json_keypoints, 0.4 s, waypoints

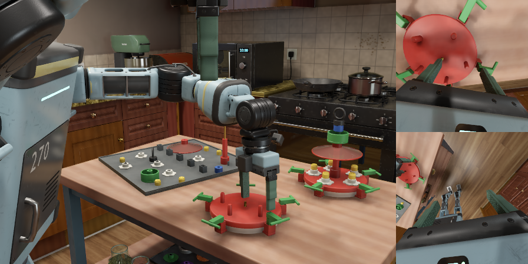R 422 -266 426, 0 0 -100, 0 -100 0, 110. L 555 81 75, 3 -6 -100, 47 -88 6, 89. Base. Camera 399 -795 473, 2 97 -25, 100 -2 -2
{"right": {"points": [421.8, -265.9, 546.1, 421.7, -200.7, 426.2, 421.9, -330.7, 426.0]}, "left": {"points": [551.7, 87.6, 194.3, 580.9, 32.8, 78.0, 529.5, 128.9, 71.1]}, "base": [0.0, 0.0, 0.000]}

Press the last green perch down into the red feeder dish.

{"right": {"points": [422.1, -265.6, 545.6, 421.9, -200.5, 425.7, 422.1, -330.5, 425.5]}, "left": {"points": [550.6, 87.7, 176.5, 579.9, 32.1, 60.7, 529.0, 128.4, 53.0]}, "base": [-0.1, 0.1, 0.000]}
